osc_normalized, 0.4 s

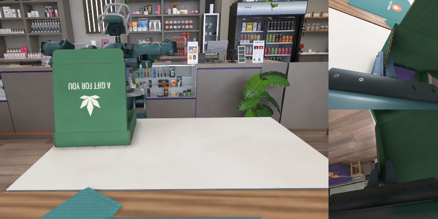R 673 -167 313, 72 -1 -70, 4 100 2, 13. L 662 162 308, 80 9 -60, 12 -99 2, 3. Base. Camera 1697 367 472, -95 -2 -30, -1 100 -2

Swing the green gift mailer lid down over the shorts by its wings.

[0.080, 0.010, -0.006, 0.001, 0.000, -0.013, 0.76, 0.087, 0.010, 0.000, -0.005, 0.009, -0.004, 0.91, -0.093, -0.029, 0.008]
